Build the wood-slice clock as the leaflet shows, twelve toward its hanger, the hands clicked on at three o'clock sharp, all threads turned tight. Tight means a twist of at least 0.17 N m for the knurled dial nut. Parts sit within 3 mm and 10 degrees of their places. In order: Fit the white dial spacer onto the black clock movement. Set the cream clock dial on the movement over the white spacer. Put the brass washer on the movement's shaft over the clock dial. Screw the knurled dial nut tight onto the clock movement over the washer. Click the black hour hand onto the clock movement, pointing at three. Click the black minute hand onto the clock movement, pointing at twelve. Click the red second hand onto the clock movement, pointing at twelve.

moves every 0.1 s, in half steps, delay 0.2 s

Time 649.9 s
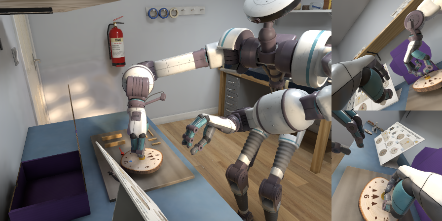C523 R472625452500600500490500401000t524544634i528570636m509556578e471580592 L517609438434557452547582533031t521468653i530417655m506416654e633548395

hold
hold
R500504500
R500502500
R500500500500502500500
R498498499500504500500
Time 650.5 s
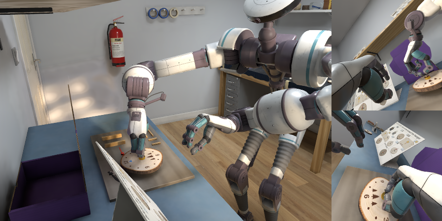C523 R472625452500600500490500401000t524544634i528570636m509556578e471580592 L517609438434557452547582533031t521468653i530417655m506416654e633548395

R498498499500504500500
R500500500
R500504500500502500500
R499504502
R500504500
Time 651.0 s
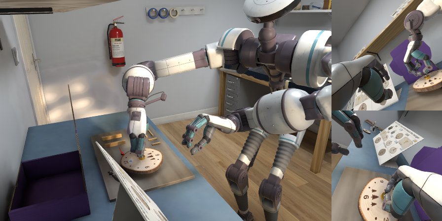C523 R472625452500600500488500401000t524544634i528570636m509556578e471580592 L517609438434557452547582533031t521468653i530417655m506416654e633548395

R500504500
hold
hold
hold
hold
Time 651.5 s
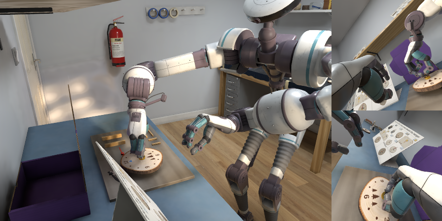C523 R472626452500600500487500401000t524544634i528570636m509556578e471581592 L517609438434557452547582533031t521468653i530417655m506416654e633548395

R502502501
R502506501500502500500
R502512501
R502516501
R502522501
R502526501
R502526501
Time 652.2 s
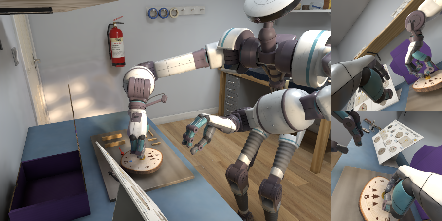C523 R472627452500600499486499401000t524544633i528571636m509556578e471581592 L517608438434557452547582533031t521468653i530417655m506416654e633548395

hold
R502522501
R502516501
R502510501
R502504501
R503498502
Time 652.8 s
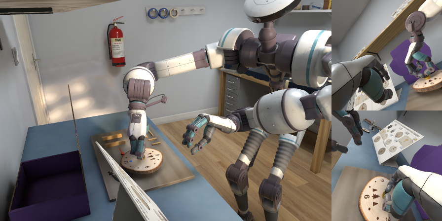C523 R472627452500600499486499401000t524543633i528570635m509556578e471582592 L518609438434557452547582533031t521468653i530417655m506416654e633548395

R502496501
R502496501
hold
hold
R500498500
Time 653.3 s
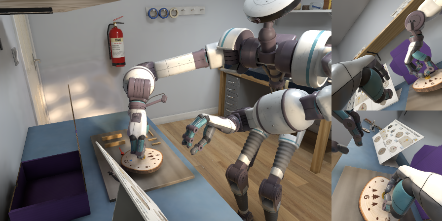C523 R472627452500600500486500401000t524543634i528570636m509556578e471582592 L517609438434557452547582533031t521468653i530417655m506416654e633548395

hold
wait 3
R500500500
Rt500506496i500495497
Rt500502499i500498499
Rt500499500i500501500
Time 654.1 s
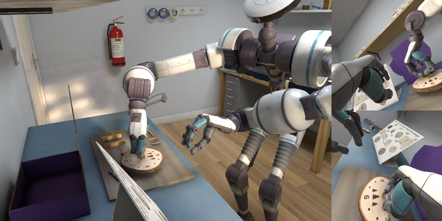C523 R472627452500600500486500401000t524543634i528570636m509556578e471582592 L517609438434557452547582533031t521468653i530417655m506416654e633548395

hold
Rt500498500i500501500
Rt500497500i499504500m500499504
Rt500495500i499507500m500498509
Rt500497499m500498509
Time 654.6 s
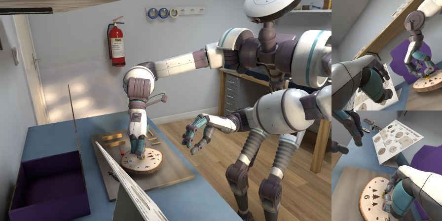C523 R472627452500600500486500401001t524542634i528571636m509556578e471582592 L517609438434557452547582533031t521468653i530417655m506416654e633548395

Rt500499499m500500509
hold
Rm500500504
Rm500500502
hold
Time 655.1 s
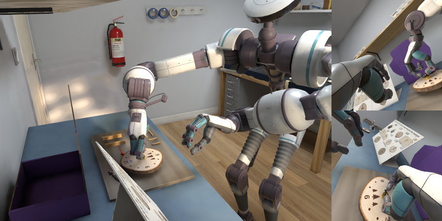C523 R472627452500600500486500401007t524539633i527577636m509554591e471582592 L517609438434557452547582533031t521468653i530417655m506416654e633548395

R500496500
R498490499500498500500
R483486493500492500500
R464488485500484500500e496486481
R436498474500472500500
R411508464500462500500t500499500
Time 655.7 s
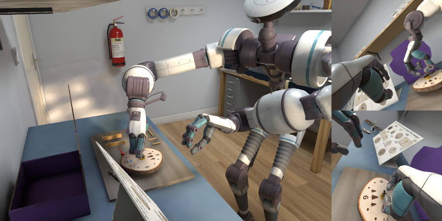C523 R471625451500600500489500401007t524539633i527578636m509554593e471581591 L517609438434557452547582533031t521468653i530417655m506416654e633548395

R402522463500458500500
R410532466500460500500
R435530475500472500500
R460520485501482503500
R481510492
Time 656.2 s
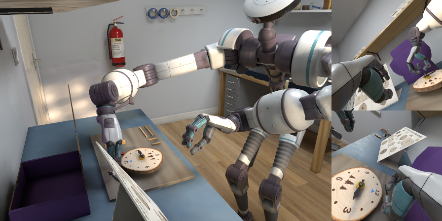C523 R449628443501600500522500402007t524538633i527578636m509554593e472582575 L517609438434557452547582533031t521468653i530417655m506416654e633548395

R494502498501498503500
hold
hold
R503508499
R506514499
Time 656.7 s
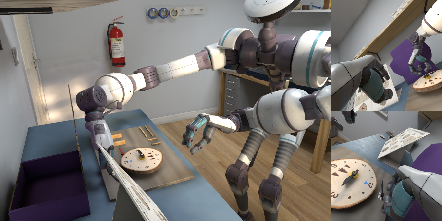C523 R444631441500600500530500405007t524538633i527578636m509554593e473583568 L517609438434557452547582533031t521468653i530417655m506416654e633548395

R507520497e501504503
R507524497e501504503
R503524499
R502522501
R500514500
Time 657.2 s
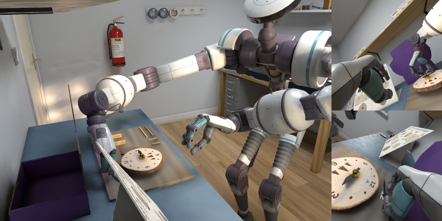C523 R445635440500600500530500405007t524538633i527578636m509554593e473584569 L517609438434557452547582533031t521468653i530417655m506416654e633548395

R500508500
R500506500i499501500
R500506500
Ri499502500
hold
Ri499502501
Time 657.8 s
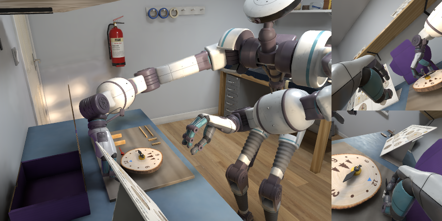C523 R445638440500600500530500405007t524538633i526577634m509554593e474586569 L517609438434557452547582533031t521468653i530417655m506416654e633548395

R498500499
R498498499t501502500i500501501
Rt500505500i500496501
hold
R500500500t500504500i501495500
R500500500i501495500
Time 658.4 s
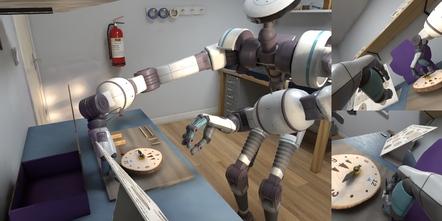C523 R445638440500600500530500405004t524541633i526576635m509554593e474585568 L517609438434557452547582533031t521468653i530417655m506416654e633548395

Rt500502500i500495500
Rt500503500i500495500
Rt500500499i500499499
Rt501502498i501497498m500500498
Rt501505497i501495497m500499496
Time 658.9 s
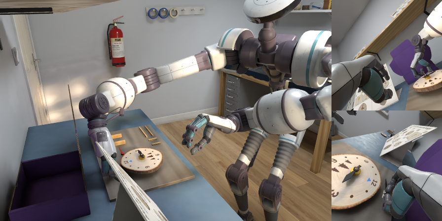C523 R445638440500600500530500405000t524544634i527571636m509554593e474585568 L517609438434557452547582533031t521468653i530417655m506416654e633548395

Rt501507497i501494497
Ri501493497m500500496
Rm500500496
Rm500500496
Rm500500496
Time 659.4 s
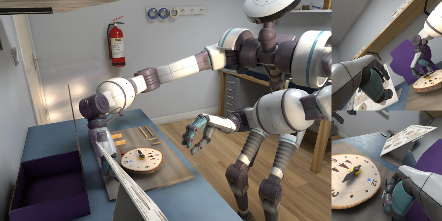C523 R445638440500600500530500405000t524543633i527570636m509554588e474585568 L517609438434557452547582533031t521468653i530417655m506416654e633548395

hold
R500498500m500500496
R500496500
R500490500
R503484502500502500500m500501498
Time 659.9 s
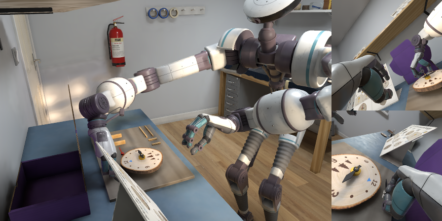C523 R445638440500600500530500405000t524543633i527570636m509554582e474585568 L517609438434557452547582533031t521468653i530417655m506416654e633548395

R513472506500508500500
R525462510500514500500
R539450517500522500500
R555444525498530499500e486470560
R570450533498538499500
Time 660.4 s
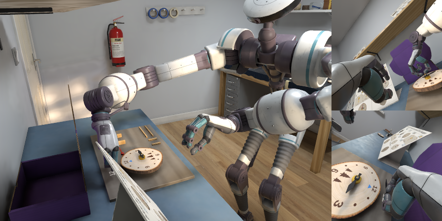C523 R449631442500600500522500403000t524543633i527570636m509555579e473583572 L517609438434557452547582533031t521468653i530417655m506416654e633548395

R577460535498542499500
R574478533499540497500
R563492528499536497500
R544504520501526498500
R527508511501514498500
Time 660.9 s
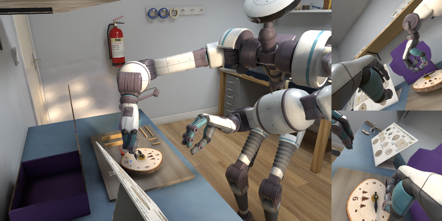C523 R467620450500600499487499401000t524543633i527570636m509555579e470577589 L517609438433557452547582533031t521468653i530417655m506416654e633548395

R512508503501506498500
R503508502
hold
hold
hold
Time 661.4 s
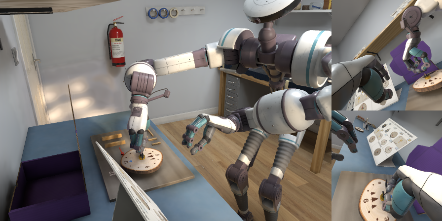C523 R473622452500600500477500403000t524543633i527570636m509555579e470578592 L517609438434557452547582533031t521468653i530417655m506416654e633548395

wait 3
R499502497
R499504497
hold
R498506499
R498508499
R500510500
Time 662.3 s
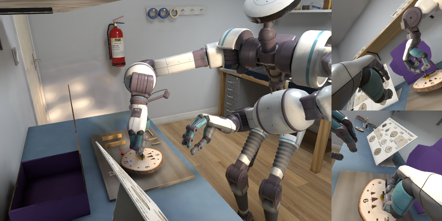C523 R472622452500600500477500403000t524543633i527570636m509555579e470578592 L517609438434557452547582533031t521468653i530417655m506416654e633548395

R500508500e499496502
R500506500
R500504500
hold
hold
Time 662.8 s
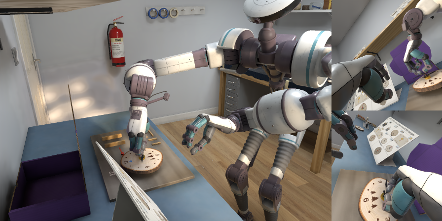C523 R472624452500600500477500403000t525543633i527570636m509555579e470578592 L517609438434557452547582533031t521468653i530417655m506416654e633548395

R500500500
hold
R500500500500502500500
R500502500499516502500
R500502500499530502500
R501502503500548500500
R501500503500562500500
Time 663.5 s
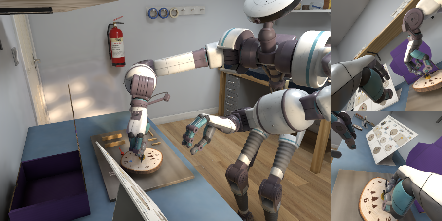C523 R472625452500600500472500404000t525543633i527570636m509555579e470579592 L517609438434557452547582533031t521468653i530417655m506416654e633548395

R499500502502568501500e501506462
R500500500502568501500
R499500502502568501500
R501500503502568501500e507508440
R501500503502570501500
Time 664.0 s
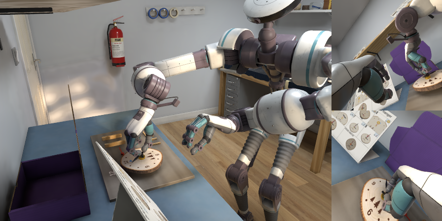C523 R472625452501600499425500433000t525543633i527570636m509555579e471581585 L517609438434557452547582533031t521468653i530417655m506416654e633548395

R501500503502568501500
R500502500503554502500e511508440
R500502500503538502500t499507497i502493495m500501499
R499500502503522502500
hold
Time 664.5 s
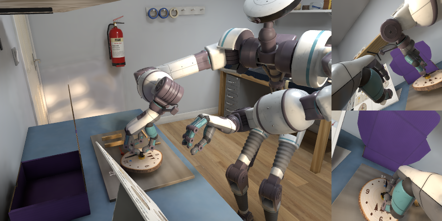C523 R472625453501600499401500488000t525543633i527570636m509555579e474585569 L517609438434557452547582533031t521468653i530417655m506416654e633548395

hold
hold
R500502500500506500500
R500504500500510500500
R500508500500512500500
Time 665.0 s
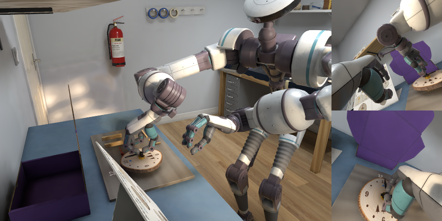C523 R472625453500600500400500498000t524543633i528570635m509556578e474585566 L517609438434557452547582533031t521468653i530417655m506416654e633548395

R499510502500510500500
R499516502
R499520502
R499522502
R499524502t501507498i500494498
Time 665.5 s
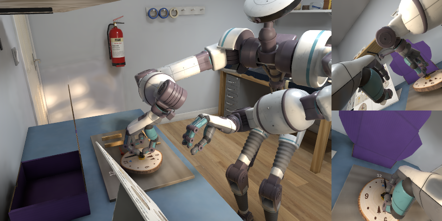C523 R472626453499600499400499506000t523543633i528570634m509556578e475587563 L518609438434557452547582533031t521468653i530417655m506416654e633548395

hold
R498520503
R499516504
R499510504e498496499
R499504504e496486499
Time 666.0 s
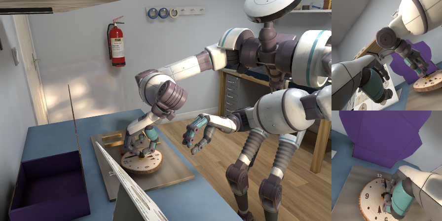C523 R472626453499600499400499506000t523543633i527570634m509556578e475587563 L518608438434557452547582533031t521468653i530417655m506416654e633548395

R499500504e494480501
R499498504e494478501
R499498504t502508496e494480501
Re497488501
hold
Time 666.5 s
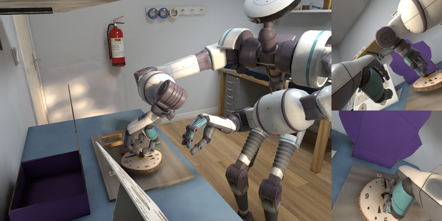C523 R472626453499600500400499506000t523543633i527570635m509556578e474583563 L517609438434557452547582533031t521468653i530417655m506416654e633548395

hold
hold
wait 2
R500498500
hold
hold
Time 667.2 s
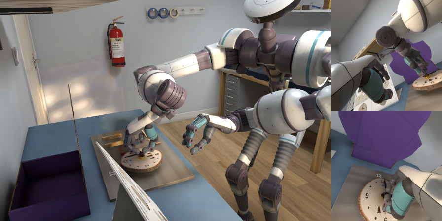C523 R472625453499600500400499506000t523543633i527570635m509556578e474582564 L517609438434557452547582533031t521468653i530417655m506416654e633548395

Rt502505498i501495498
Rt502504499i501497499m500500501
Rm500500502
Rt501504498
Rm500499502
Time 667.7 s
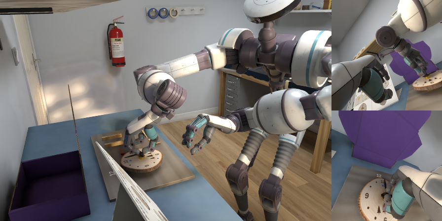C523 R472625453500600500400500506000t523543634i528570635m509556579e474582564 L517609438434557452547582533031t521468653i530417655m506416654e633548395

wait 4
Rt501503499i500498499
Rt500501500i500499500
Rt500499500i500501500
hold
Rt500499500i500502500
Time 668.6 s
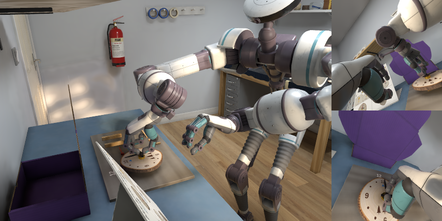C523 R472625453500600500400500506000t523543634i528570636m509555581e474582564 L517609438434557452547582533031t521468653i530417655m506416654e633548395

Rt500497500i499505500m500499504
R500502500t501496500i499506500m500500507
Rt501497500i499505500m500500508
Rt501499499m500500507
hold
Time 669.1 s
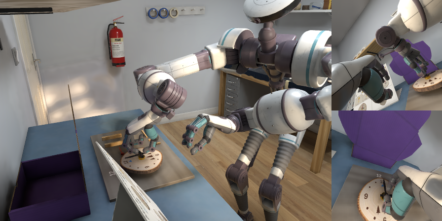C523 R472625453500600500400500506005t524539634i527576636m509554586e474582564 L517609438434557452547582533031t521468653i530417655m506416654e633548395

Rm500500503
hold
R500498500
R500494500
R498490503
R487488515500492500500
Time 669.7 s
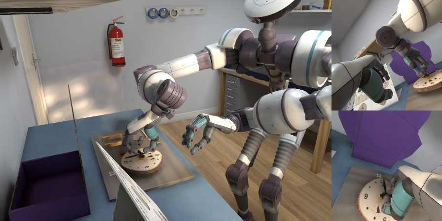C523 R472625453500600500400500506006t524539633i527577636m509554593e474582564 L517609438434557452547582533031t521468653i530417655m506416654e633548395

R474490531500482500500
R453498555500470500500e482482591
R436510573500460500500t500499500i500502499e484482624
R433524578499458497500e491490634
R439536572498460499500i500501500e500496625
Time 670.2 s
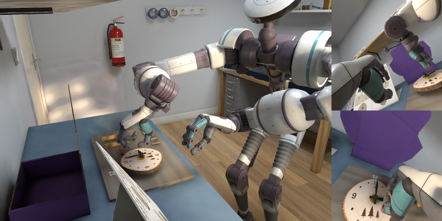C523 R466623460499600500400499493006t524539633i527577636m509554593e471579575 L517609437434557452547582533031t521468653i530417655m506416654e633548395

R454536554498470499500
R472524531498482499500
R486512514500492500500
hold
hold
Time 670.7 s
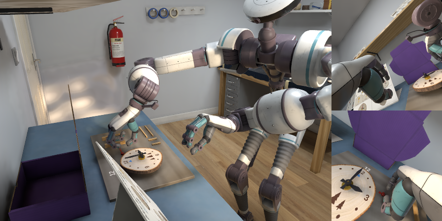C523 R452631476500600501407500462008t524538633i527579635m509554593e471578602 L517609438434557452547582533031t521468653i530417655m506416654e633548395

hold
R498506499
R498510496
R498516492
R497520491
R497522493
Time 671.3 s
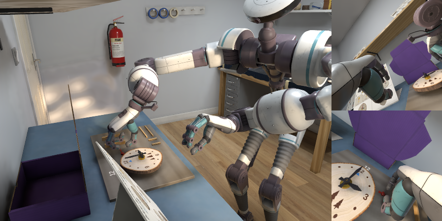C523 R452632476500600501407500462008t524538633i527579635m509554593e471578602 L517609438434557452547582533031t521468653i530417655m506416654e633548395

R498520496498500499500
R500514500
R500508500
hold
hold
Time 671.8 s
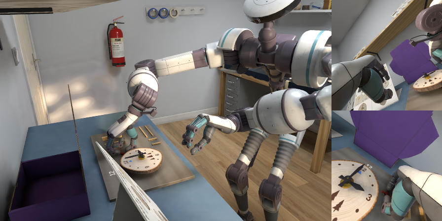C523 R451637475500600500407500462008t524538633i527579635m509554593e471581601 L517609438434557452547582533031t521468653i530417655m506416654e633548395

R500500500t500502500i500498500
Rt500505500i500495500
hold
Ri501495500
Rt500502500i501495500
Rt500502500i501495500
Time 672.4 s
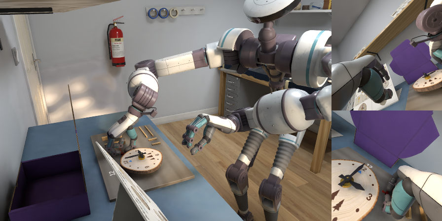C523 R451638475500600500407500462002t524542633i527575635m509554593e472581601 L517609438434557452547582533031t521468653i530417655m506416654e633548395

Rt500503500i500495500
Rt500500499i500499499
Rt500502498i500497498m500500498
Rt501504497i501496497m500499496
Rt501505498
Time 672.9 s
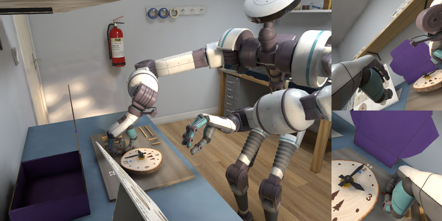C523 R451638474500600500407500462000t524543634i527570636m509554593e472581601 L517609438434557452547582533031t521468653i530417655m506416654e633548395

Rt501506498i501494497m500500496
Rm500500496
Rm500500496
Rm500500496
hold
